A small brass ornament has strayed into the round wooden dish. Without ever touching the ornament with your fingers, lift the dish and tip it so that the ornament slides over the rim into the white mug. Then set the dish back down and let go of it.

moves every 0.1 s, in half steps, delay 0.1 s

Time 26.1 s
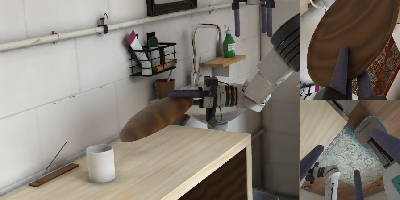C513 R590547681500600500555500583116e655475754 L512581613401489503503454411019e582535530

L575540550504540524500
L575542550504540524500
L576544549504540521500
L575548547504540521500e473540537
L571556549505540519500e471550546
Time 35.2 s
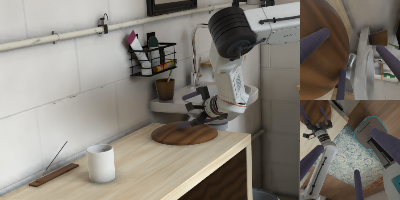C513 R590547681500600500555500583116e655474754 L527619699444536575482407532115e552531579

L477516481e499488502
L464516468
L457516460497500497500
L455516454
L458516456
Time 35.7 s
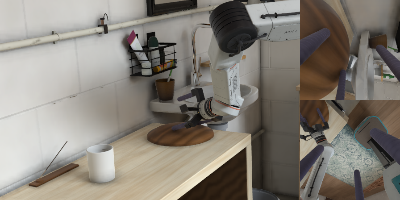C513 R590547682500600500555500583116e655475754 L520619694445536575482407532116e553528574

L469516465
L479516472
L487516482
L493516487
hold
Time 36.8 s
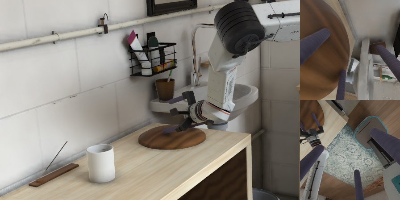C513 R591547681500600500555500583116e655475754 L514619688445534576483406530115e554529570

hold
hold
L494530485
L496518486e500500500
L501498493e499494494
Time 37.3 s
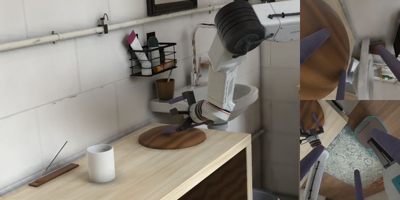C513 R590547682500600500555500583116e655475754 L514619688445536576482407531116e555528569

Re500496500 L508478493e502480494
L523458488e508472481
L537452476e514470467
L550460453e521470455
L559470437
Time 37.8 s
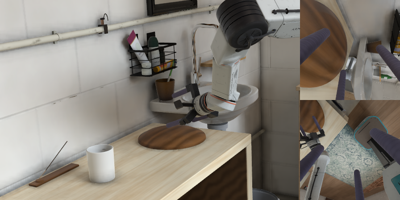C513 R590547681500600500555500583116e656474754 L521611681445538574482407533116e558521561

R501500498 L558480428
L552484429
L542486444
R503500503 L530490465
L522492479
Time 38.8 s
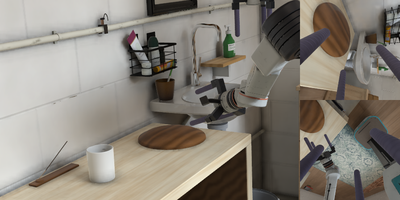C513 R590547681500600500555500583116e655474754 L538605660445538574482407533116e581529530

Re497498497 L513494490e509498492
Re500500497 L509496495e500488500
Re500504497 L507494495e500488500
L509494492
L510494490
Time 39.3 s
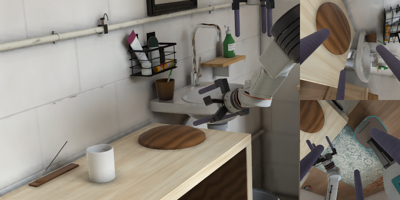C513 R590547681501600500555500583116e656474754 L540605658445538575482407533116e583528529

L509494489
L508496491
L506496492
hold
hold
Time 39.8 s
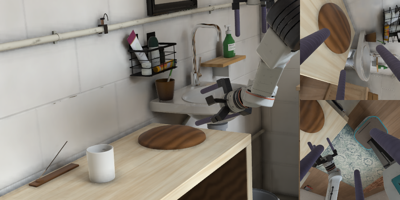C513 R590547681500600500555500583116e656474754 L541604656445538574482407533116e581521531

hold
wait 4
L503496500
hold
hold
hold
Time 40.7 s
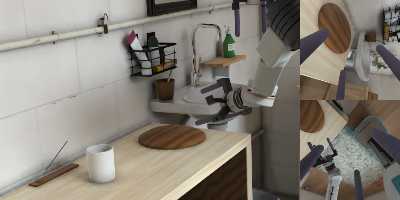C513 R590547681500600500555500583116e656474754 L541604656445538574482407533116e581521531

hold
hold
hold
hold
hold
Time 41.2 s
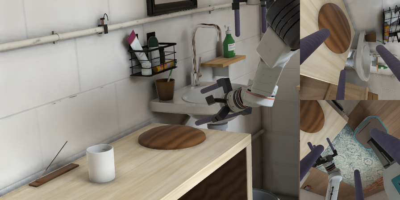C513 R590547681500600500555500583116e656474754 L541604656445538574482407533116e581521531

done
